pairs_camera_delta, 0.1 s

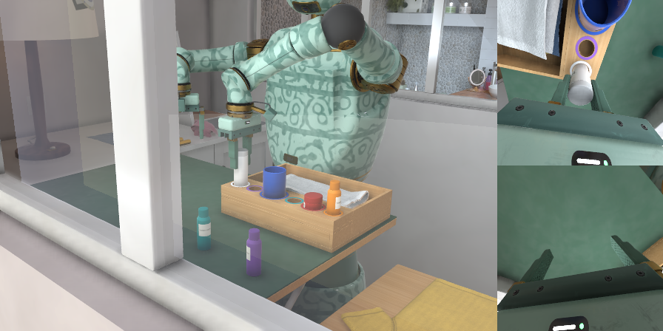R -201 -91 1524, -1 95 30, 100 -2 9, 110. L -21 -9 1309, 0 95 30, -67 22 -71, 36. Base. Camera 517, 1 -95 -30

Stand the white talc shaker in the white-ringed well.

R: position x=+0 y=+0 z=+0 grip=-1 | L: position x=+0 y=+5 z=+1 grip=-3 | base forward=+0 left=+0 turn_left=+0.0
